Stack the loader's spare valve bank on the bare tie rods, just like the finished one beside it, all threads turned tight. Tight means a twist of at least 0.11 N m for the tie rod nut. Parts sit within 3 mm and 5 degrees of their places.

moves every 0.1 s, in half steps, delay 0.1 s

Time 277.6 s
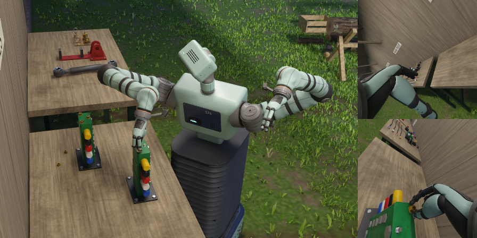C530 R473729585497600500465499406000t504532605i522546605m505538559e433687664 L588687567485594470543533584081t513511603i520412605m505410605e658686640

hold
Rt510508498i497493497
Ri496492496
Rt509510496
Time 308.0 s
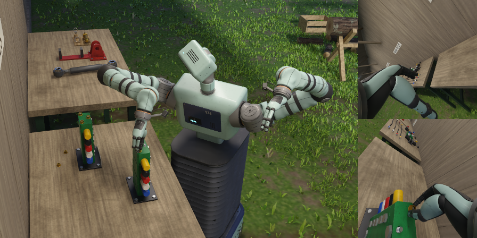C530 R473729585497600500465499406006t513526605i513553606m505538559e433688664 L588687567485594470543533584081t513511603i520412605m505410605e658686640

Rt490503500i510497500
Rt490505500i509495500
Rt496507499i505494499
Rt503509499i498491498
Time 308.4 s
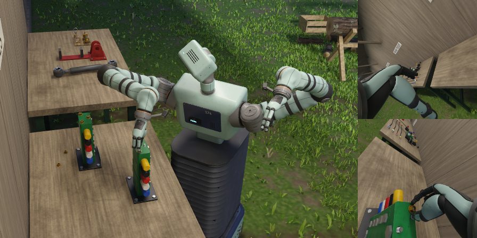C530 R473729585497600500465499406005t504527605i522552605m505538559e433688664 L588687567485594470543533584081t513511603i520412605m505410605e658686640

Rt509512498i495488497
Rt511508499i495491498
hold
hold
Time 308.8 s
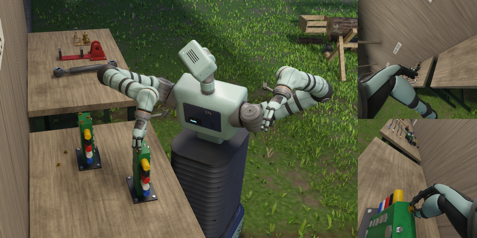C530 R473729585497600500465499406000t505533605i521546605m505538559e433688664 L588687567485594470543533584081t513511603i520412605m505410605e658686640

Rt510509497i497492496
Ri496491496
Rt509511496
hold
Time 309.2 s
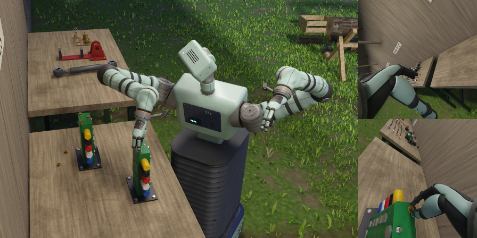C530 R473729585497600500465499406000t508530605i518548606m505538559e433688664 L588687567485594470543533584081t513511603i520412605m505410605e658686640

Rt508513496i499489496
hold
Rt503500500i498501500
Rt502498499i498503499
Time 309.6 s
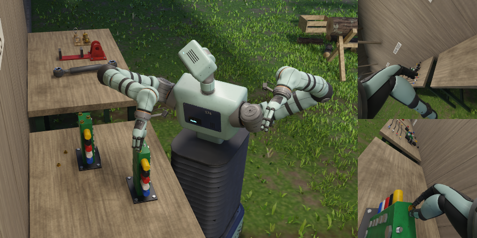C530 R473729585497600500465499406002t512529605i514549606m505538559e433688664 L588687567485594470543533584081t513511603i520412605m505410605e658686640

Rt502496499i499505499
Rt500497499
Rt495498500i504502500
R498498504t490502500i508499500
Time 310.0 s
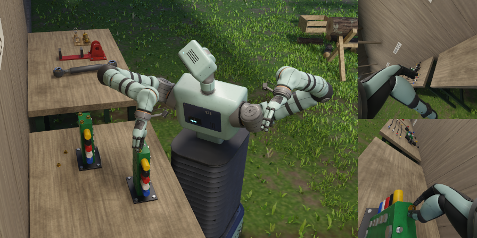C530 R473729585497600500465499406007t514526605i513553605m505538559e433688664 L588687567485594470543533584081t513511603i520412605m505410605e658686640

Rt489505500i510496500
Rt493506500i507494500
Rt500508499i501492499
Rt507511499i496489498
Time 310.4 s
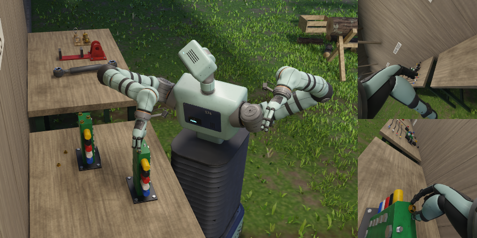C530 R473729585497600500465499406003t502529605i523551605m505538559e433688664 L588687567485594470543533584081t513511603i520412605m505410605e658686640

Rt510512498i494488496
Rt511507499i496492497
hold
Ri497492497
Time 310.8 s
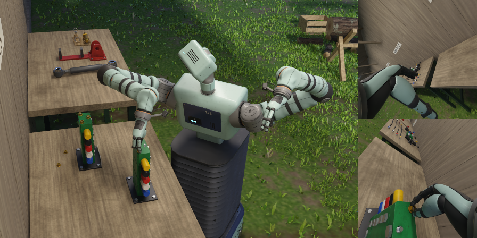C530 R473729585497600500465499406000t505533605i520547605m505538559e433688664 L588687567485594470543533584081t513511603i520412605m505410605e658686640

Rt509509497
Rt509510497i497490496
Rt508511496i497490496
Rt508512496
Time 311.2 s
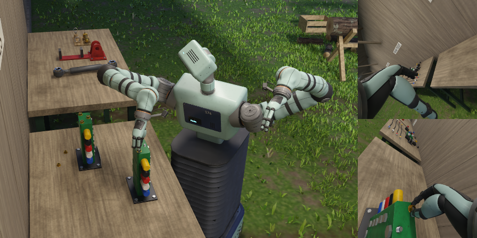C530 R472729585497600500465499406000t508530605i518549606m505538559e433688664 L588687567485594470543533584081t513511603i520412605m505410605e658686640

Ri498489495
hold
Rt503499500i499501500
Rt502496499i500504500
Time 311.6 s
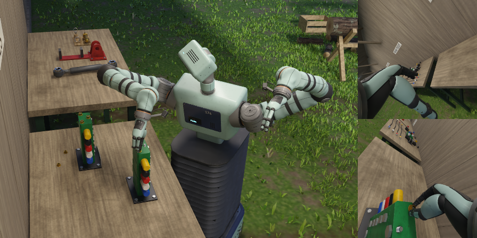C530 R472729585497600500465499406002t512530605i513550605m505538559e433688664 L588687567485594470543533584081t513511603i520412605m505410605e658686640

Rt501495499i500504500
Rt497497499i502503499
Rt492500500i507500500
Rt489504500i510497500
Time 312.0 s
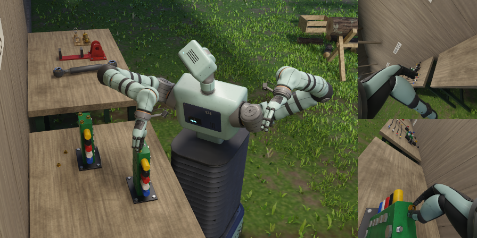C530 R473729585497600500465499406008t513525605i514553605m505538559e433688664 L588687567485594470543533584081t513511603i520412605m505410605e658686640

Rt491505500i509495500
Rt497507500i503493499
Rt505510499i497490498
Rt509512499i494488497
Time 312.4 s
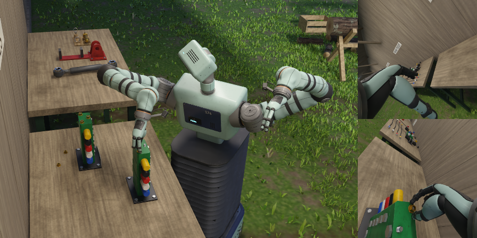C530 R473729585497600500465499406002t502529605i524549605m505538559e433688664 L588687567485594470543533584081t513511603i520412605m505410605e658686640

Rt511508499i495492498
hold
hold
Rt509509497i497491496
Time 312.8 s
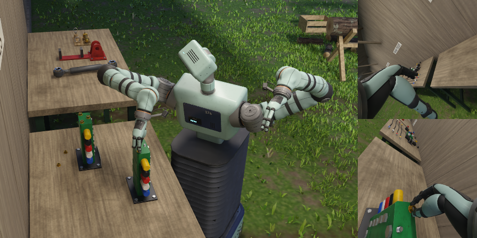C530 R473729585497600500465499406000t506532605i520547606m505538559e433688664 L588687567485594470543533584081t513511603i520412605m505410605e658686640

hold
Rt509511496i497490495
hold
Rt508512496i498489496
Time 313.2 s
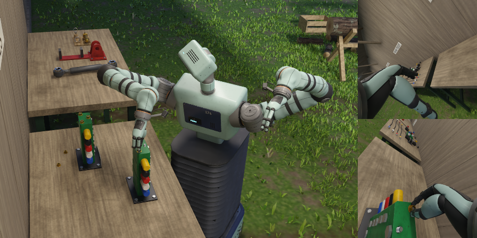C530 R472729585497600500465499406000t509530605i517549606m505538559e433688664 L588687567485594470543533584081t513511603i520412605m505410605e658686640

Rt507513495
Rt503500500i498501500
Rt502497500i498503500
Rt501495500i498504500
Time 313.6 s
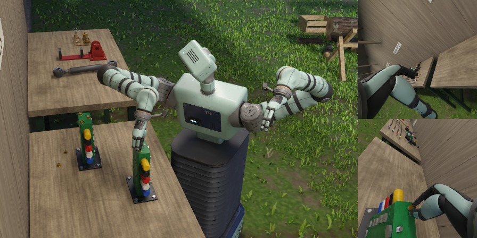C530 R472729585497600500465499406002t513529605i514550606m505538559e433688664 L588687567485594470543533584081t513511603i520412605m505410605e658686640

Rt499497499i501503499
Rt494499499i505501499
Rt490502500i509498500
Rt489505500i509496500
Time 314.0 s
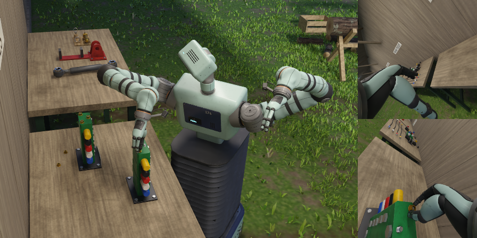C530 R473729585497600500465499406008t512525605i515553605m505538559e433688664 L588687567485594470543533584081t513511603i520412605m505410605e658686640

Rt494506500i505495500
Rt502509499i500492498
Rt509512498i496489497
Rt510512498i495488497
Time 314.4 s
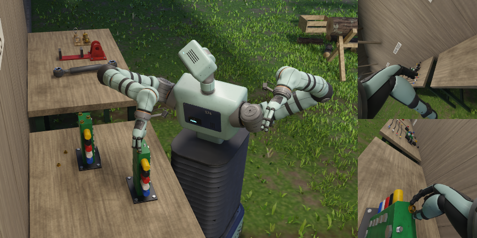C530 R473729585497600500465499406000t503531605i523548605m505538559e433688664 L588687567485594470543533584081t513511603i520412605m505410605e658686640

Rt510507499i496492498
hold
Rt510508498i497492496
Rt510509497i497491496
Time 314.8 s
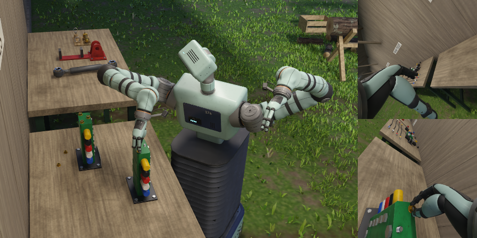C530 R473729585497600500465499406000t506532605i520547606m505538559e433688664 L588687567485594470543533584081t513511603i520412605m505410605e658686640

Rt509510496i496491495
Rt509511496i497490496
Ri497489496
hold
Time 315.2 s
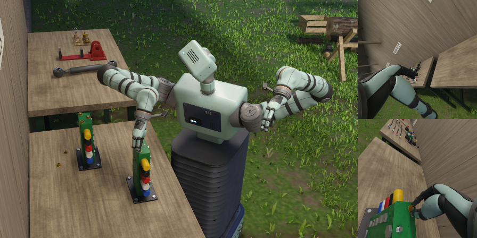C530 R472729585497600500465499406001t510530605i516549605m505538559e433688664 L588687567485594470543533584081t513511603i520412605m505410605e658686640

hold
Rt502498500i500502500
Rt501495500i500504500
Rt500496499i500504499
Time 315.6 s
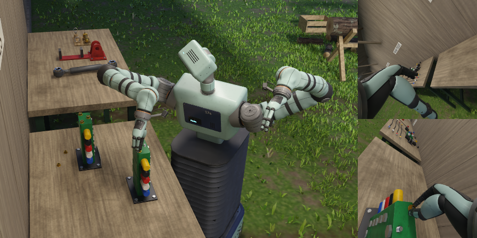C530 R472729585497600500465499406003t513529605i513550606m505538559e433688664 L588687567485594470543533584081t513511603i520412605m505410605e658686640

Rt496498499i504503499
Rt491501500i508500500
Rt489504500i510497500
Rt492506500i507494500
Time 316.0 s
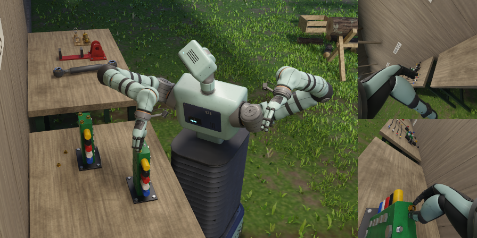C530 R473729585497600500465499406008t510526605i517554605m505538559e433688664 L588687567485594470543533584081t513511603i520412605m505410605e658686640

Rt499508499i502493499
Rt506510499i496490498
Rt509512498i494488496
Rt510507499i495492498
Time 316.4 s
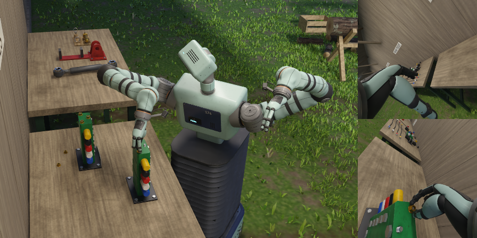C530 R472729585497600500465499406000t504533605i522547605m505538559e433688664 L588687567485594470543533584081t513511603i520412605m505410605e658686640

hold
Rt510507498
Rt510509497i498491496
Ri498490496
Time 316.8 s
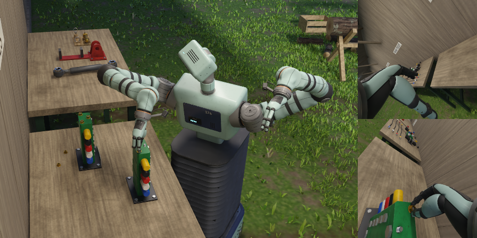C530 R473729585497600500465499406000t507531605i519548606m505538559e433688664 L588687567485594470543533584081t513511603i520412605m505410605e658686640

Rt508511496i497490495
R501498503t508512496
hold
hold
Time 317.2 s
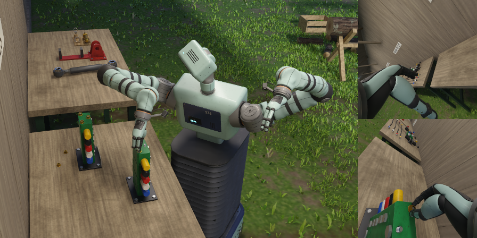C530 R473729585497600500465499406001t510530605i515549605m505538559e433688664 L588687567485594470543533584081t513511603i520412605m505410605e658686640

Rt503499500i499501500
Rt502496500i498504500
Rt502495500i499504500
Rt498497500i501503500
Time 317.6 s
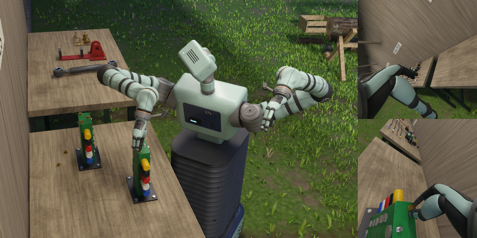C530 R473729585497600500465499406004t513528605i514551605m505538559e433688664 L588687567485594470543533584081t513511603i520412605m505410605e658686640

Rt493500500i506501500
Rt489503500i509497500
Rt490505499i509495500
Rt496507499i505494499
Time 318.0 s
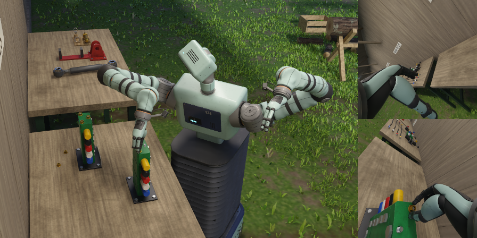C530 R473730585497600500465499406007t507526605i519553605m505538559e433688664 L588687567485594470543533584081t513511603i520412605m505410605e658686640

Rt504510499i499491498
Rt509512499i495488497
Rt511508499
Ri496493498
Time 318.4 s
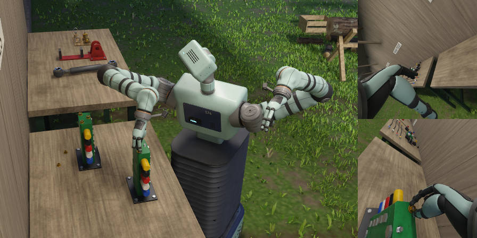C530 R473730585497600500465499406000t504533605i522546605m505538559e433688664 L588687567485594470543533584081t513511603i520412605m505410605e658686640

Rt510507498i496493497
Ri496492496
Rt509509497
Rt509511496i497491495
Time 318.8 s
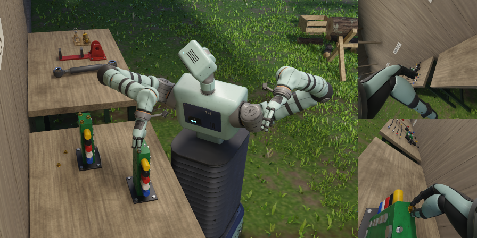C530 R473729585497600500465499406000t507531605i519547606m505538559e433688664 L588687567485594470543533584081t513511603i520412605m505410605e658686640

Ri497490496
Rt508512496
hold
Rt502500500i499500500
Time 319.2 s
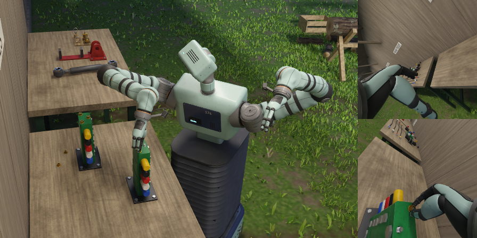C530 R473730585497600500465499406002t511529605i514550605m505538559e433688664 L588687567485594470543533584081t513511603i520412605m505410605e658686640

Rt501498500i499502500
Rt501495500i499505500
Rt500497499i500504499
Rt495498499i504502499
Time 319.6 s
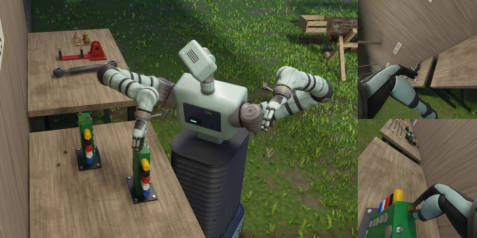C530 R473730585497600500465499406005t513527605i513552606m505538559e433688664 L588687567485594470543533584081t513511603i520412605m505410605e658686640

Rt491502500i509498500
Rt489505500i510496500
Rt493506500i506494500
Rt500508499i500492499
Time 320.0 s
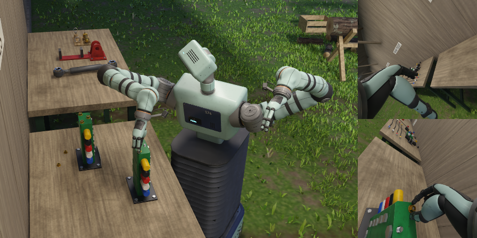C530 R473730585497600500465499406006t505527605i521552605m505538559e433688664 L588687567485594470543533584081t513511603i520412605m505410605e658686640

Rt507511499i496489498
Rt510512498i495488496
Rt511507499i496492497
hold
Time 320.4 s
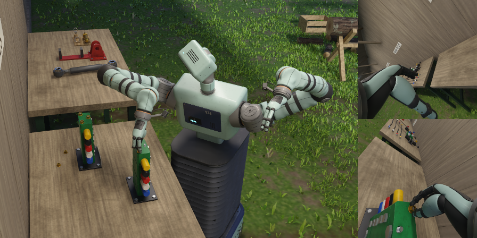C530 R473729585497600500465499406000t504533605i521546605m505538559e433688664 L588687567485594470543533584081t513511603i520412605m505410605e658686640

Rt511507498
Rt510509497i497492496
hold
Rt509511496i497490496
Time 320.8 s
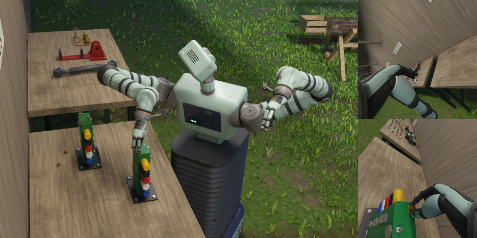C530 R472729585497600500465499406000t508531605i519548605m505538559e433688664 L588687567485594470543533584081t513511603i520412605m505410605e658686640

Rt508512496i497489496
hold
hold
Rt503510496i501490496
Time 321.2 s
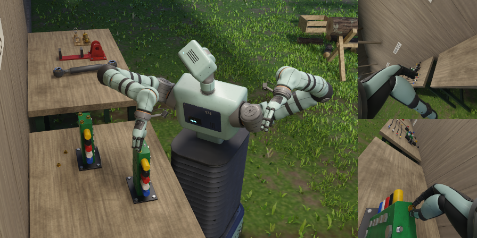C530 R473730585497600500465499406002t511530605i514550606m505538559e433688664 L588687567485594470543533584081t513511603i520412605m505410605e658686640

Rt502502498i500498498
R499498502500502500500t502496500i499504500
Rt502496500i499505500
R500496504500500500500
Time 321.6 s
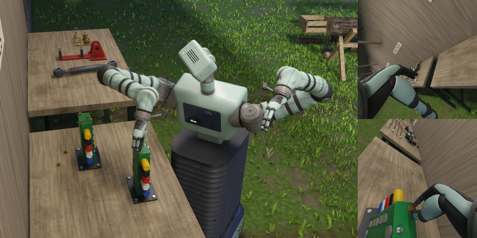C530 R472730585497600500465500406004t512528605i513551605m505538559e433688664 L588687567485594470543533584081t513511603i520412605m505410605e658686640

hold
Ri500501500
hold
Rm500500501
Rm500500502
hold
Rt499505500i500497500m500499502
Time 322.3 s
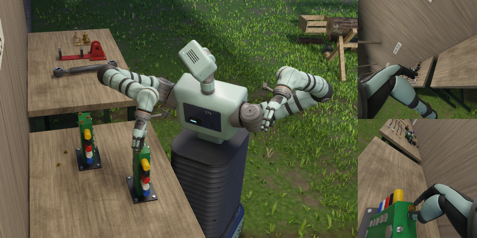C530 R473730585497600501465500406009t513525605i513555605m505538561e433688664 L588687567485594470543533584081t513511603i520412605m505410605e658686640

Rt499506500i500496500
Ri500496500
Rt500502500i500495500
Rt500504499i500498500
R499498502t501508497i501494498m500500499
Rt502512496i502490496m500500497
hold
Rt501512496m500500497
